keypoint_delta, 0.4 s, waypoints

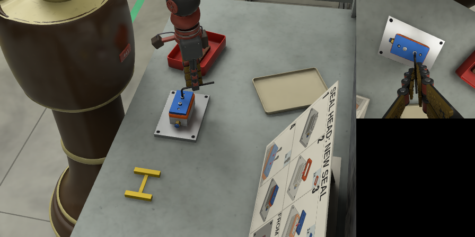R -32 985 1084, 4 100 2, -19 -1 98, 4. Camera 1945, -6 72 69, 100 8 0

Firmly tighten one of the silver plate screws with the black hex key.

R491500475486499500518499484
